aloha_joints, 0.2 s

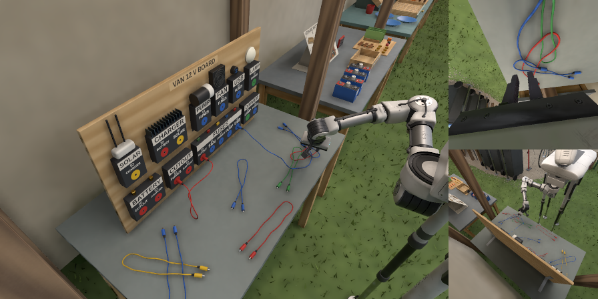R joints 83 100 -98 128 68 -96 125, 618 -240 89, 9 -50 -86, 98 18 -1, 19. Torso joints 667. Base. Camera 383 732 946, 45 -58 -68, -80 -60 -1
[1.441, 1.747, -1.706, 2.227, 1.194, -1.668, 2.180, 0.17, 0.667, 0.000, 0.000, 0.000]

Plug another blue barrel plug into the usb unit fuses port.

[1.432, 1.710, -1.780, 2.223, 1.124, -1.637, 2.203, 0.17, 0.665, 0.000, 0.000, 0.000]
